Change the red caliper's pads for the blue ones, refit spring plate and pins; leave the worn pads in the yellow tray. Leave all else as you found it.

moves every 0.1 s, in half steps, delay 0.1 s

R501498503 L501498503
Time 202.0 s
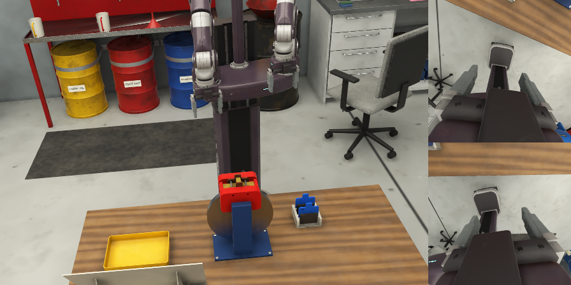C532 R480725662500600500403500477094e479619711 L558709677500600501403500477094e568617735

R501494503 L501494503
R501482503e500484500 L501482503e500484500
R502466501e499466497 L501466503e499466497
R502452501e500454500 L499452502e500454500
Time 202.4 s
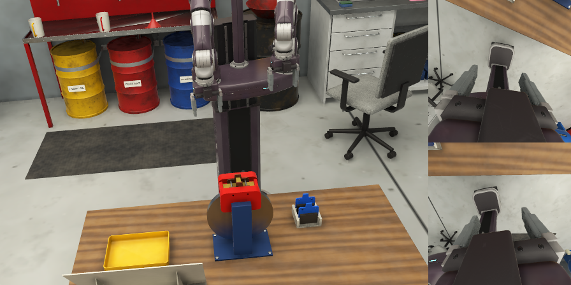C532 R480721662500600500403500477094e479616711 L558705677500600501403500477094e568613736

R501444503e500454507 L501446503e501454503
R499446502e500454507 L502446501e501456503
R499456502e500458500 L501456503e500458500
R501460503e499458497 L501460503e500458500
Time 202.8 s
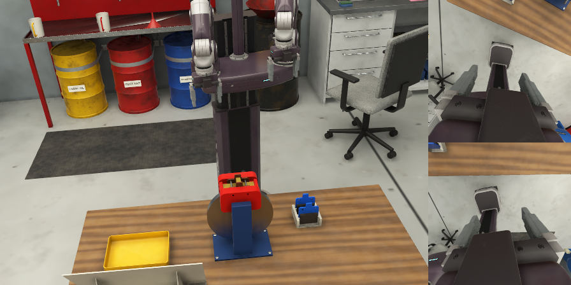C532 R480710662500600500403500477094e479606712 L558694677500600501403500477094e568604736

R502456501e500458500 L500458500e500458500
R502456501e500458500 L500456500e500458500
R501462503e499460497 L501462503e499460497
R501472503e500462490 L501472503e499462494
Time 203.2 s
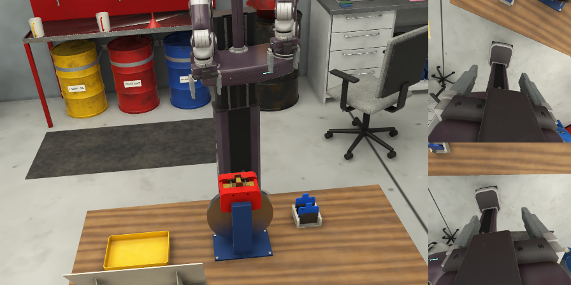C532 R480701662500600500403500477094e479597712 L558686677500600501403500477094e568595736

Le499478494
hold
hold
hold
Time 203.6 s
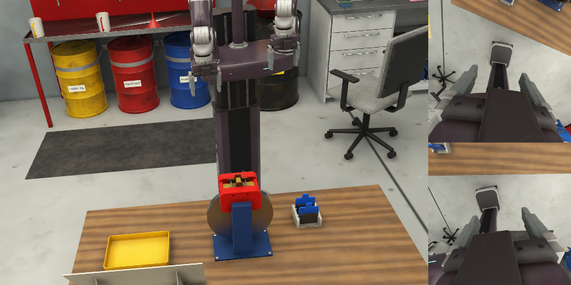C532 R480700662500600500403500477094e479594710 L558685677500600501403500477094e568592735

hold
B501499500
B505495500
B513488500
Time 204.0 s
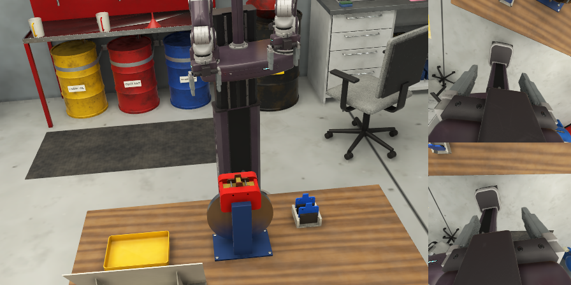C532 R480700662500600500403500477094e479594709 L558684677500600501403500477094e567592734

B523479500
B531471499
B538464499
B542460499
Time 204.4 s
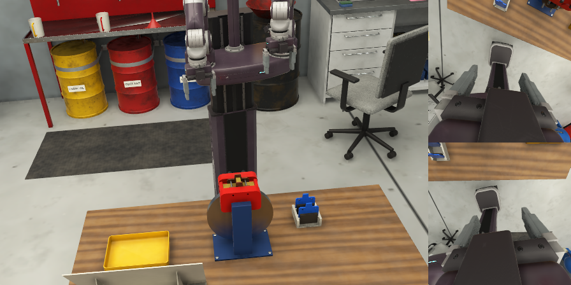C532 R471700647500600500403500477094e470595695 L549684662500600501403500477094e559592719

B546457499
B548455499
B547455500
B544458500
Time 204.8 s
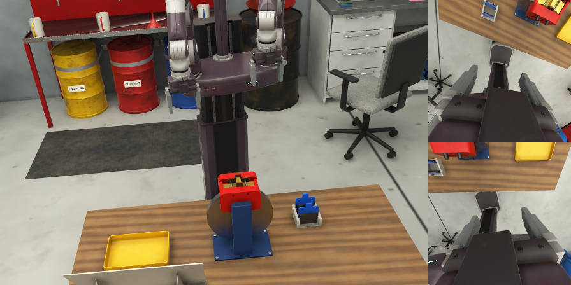C532 R457700623500600500403500477094e456594671 L535684637500600501403500477094e545592695

B540463499
B534468499
B527475499
B518483500
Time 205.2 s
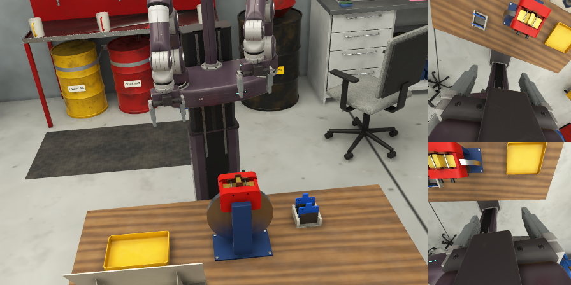C532 R446700604500600501403500477094e446594654 L524685619500600501403501477094e535592678

B509491500
hold
hold
L502498504
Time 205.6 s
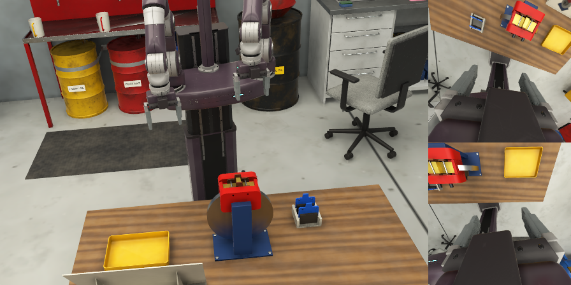C532 R445700603500600500403500477094e444594652 L523684617500600501403500477094e533592676

hold
hold
hold
hold
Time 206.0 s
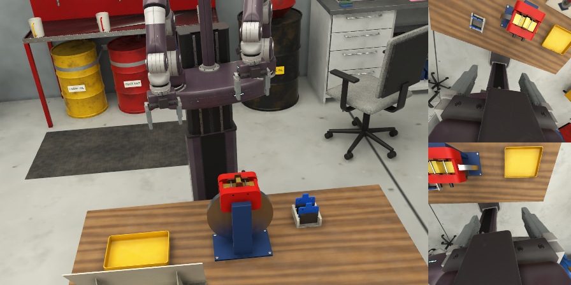C532 R444700602500600501403500477094e444594651 L523684617500600501403500477094e533592675

hold
L496528499500502500460
L490560490500506500460
L482586483500508500460
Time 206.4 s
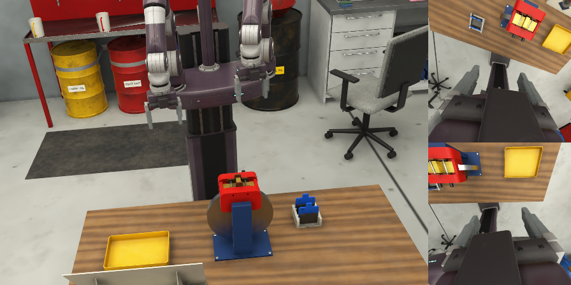C532 R445700603500600500403500477094e444594651 L522691616500600501402500479056e532594670

L478600480497508501477
L478606480497508501500
L479604481499510502500
L478606482499510502500
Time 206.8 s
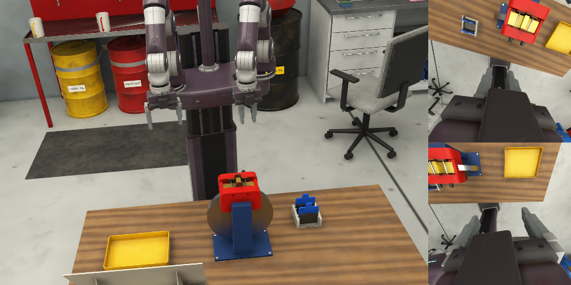C532 R444700602500600500403500477094e444594651 L517713611500600501401501485033e527602653

L478606482497510501500
L479608481497510501500
L482604480497510501500
L488590482
